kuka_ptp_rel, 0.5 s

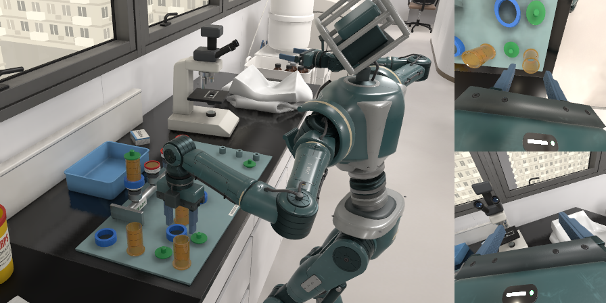R joints 71 103 -70 127 2 -24 -87, 492 -427 1195, 100 1 -1, 1 -100 1, 110. L joints 111 114 -101 114 -94 100 -81, 249 536 987, 1 -1 -100, -99 -14 -1, 58. Torso joints 405. Base. Camera -373 1225 1662, 51 -73 -45, -81 -59 3

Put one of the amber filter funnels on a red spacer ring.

L: PTP_REL {A1 -0.94, A2 0.60, A3 -1.38, A4 -0.17, A5 -0.77, A6 -2.22, A7 -0.68}
